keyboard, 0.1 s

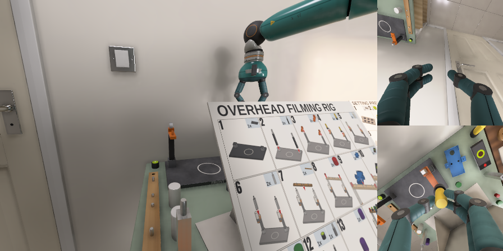R 221 23 501, 1 100 1, 95 -1 -30, 14, tips 0 -16 144, 12 15 146, -12 14 146. L -336 -264 236, -15 91 40, -93 0 -36, 28, tips 0 23 145, 12 -22 147, -12 -22 147. Base. Head -46 11. Camera 268, 0 18 98, 100 0 0

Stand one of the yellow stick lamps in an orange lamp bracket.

R> a3 f2 x13 L> x1
